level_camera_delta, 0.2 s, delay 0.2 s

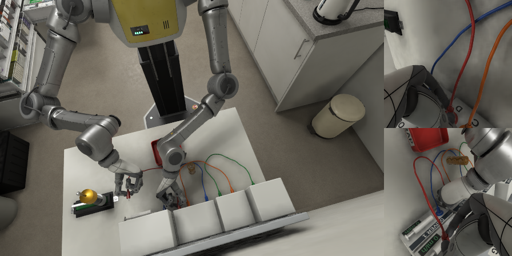R -257 743 113, -11 62 -78, 88 42 21, 1, tips 18 38 122, 19 62 124, 7 48 69, -11 46 61. L -97 883 89, 48 51 -71, 85 -48 23, 0, tips 18 -38 122, 19 -60 124, 7 -49 68, -11 -46 60. Base. Camera 1811, -4 90 44, 100 5 0

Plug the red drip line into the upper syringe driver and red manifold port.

R500501499500500500499t501505499i501494497m500500500r500501499 L502502492500500500500t507464480i508532474m500500500r500500500 B500500500
